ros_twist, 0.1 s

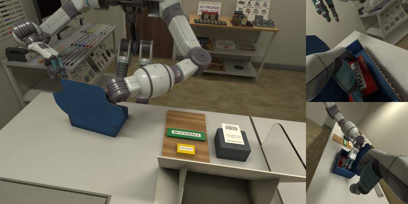R 620 -204 196, 22 18 -96, 39 89 26, 44, tips 22 14 153, 22 102 155, 9 54 93. L 685 14 15, 1 -3 -100, 16 99 -3, 119, tips 21 27 145, 31 -138 150, 7 -137 150. Base. Camera 1353 363 681, -79 -11 -61, -16 99 3

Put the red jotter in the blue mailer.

right_twist: {linear: {x: 0.000, y: 0.000, z: 0.000}, angular: {x: 0.00, y: 0.00, z: 0.00}}
right_gripper: {position: 0.044}
right_thumb: {thumb_x: 0.000, thumb_y: 0.000, thumb_z: 0.000}
right_index: {index_x: 0.000, index_y: 0.000, index_z: 0.000}
right_middle: {middle_x: 0.000, middle_y: 0.000, middle_z: 0.000}
left_twist: {linear: {x: 0.000, y: 0.000, z: 0.000}, angular: {x: 0.00, y: 0.00, z: 0.00}}
left_gripper: {position: 0.119}
left_thumb: {thumb_x: 0.009, thumb_y: 0.045, thumb_z: -0.032}
left_index: {index_x: 0.000, index_y: -0.039, index_z: -0.034}
left_middle: {middle_x: 0.000, middle_y: -0.044, middle_z: -0.041}
cmd_vel: {linear: {x: 0.000, y: 0.000}, angular: {z: 0.00}}
